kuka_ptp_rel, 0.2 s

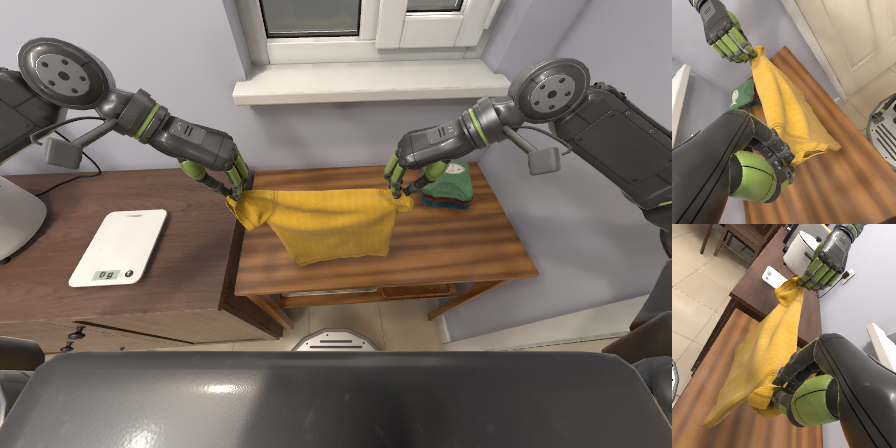R joints 72 58 -58 119 110 -70 -28, 375 -126 267, 1 12 -99, 6 99 12, 0, tips 16 43 123, 21 57 125, 4 54 124, -12 51 122, -27 53 109. L joints 87 68 -74 117 118 -73 -39, 369 198 271, 1 0 -100, -4 100 0, 0, tips 15 -44 122, 21 -57 126, 4 -52 124, -12 -51 122, -27 -53 109. Torso joints 422. Base. Head 0 57. Camera 92 0 597, 54 0 -84, 0 -100 0

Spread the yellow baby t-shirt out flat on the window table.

R: PTP_REL {A1 0.03, A2 0.18, A3 0.37, A4 0.44, A5 0.16, A6 -0.18, A7 0.41}
L: PTP_REL {A1 2.59, A2 0.08, A3 -1.40, A4 0.19, A5 1.14, A6 -0.23, A7 0.57}
L: GRIP(0.2)
